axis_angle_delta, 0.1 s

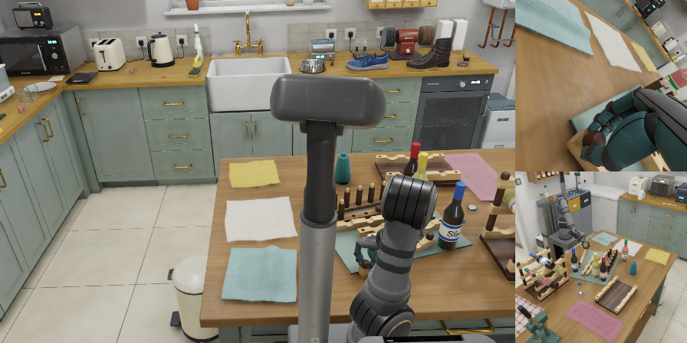R 373 -48 48, 2 0 -100, 80 60 2, 15, tips 12 22 104, 20 48 104, 5 51 104. Base. Camera -539 232 908, 86 2 -51, 0 -100 -4

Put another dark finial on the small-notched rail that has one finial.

position: 0.1 -0.1 0.1; rotation: -0.69 0.72 -0.01 0.3; gripper: 0.0; thumb: 0.3 2.6 -0.9; index: -0.2 -0.9 -0.3; middle: 0.0 -0.9 -0.4
base: 0.0 0.0 0.0
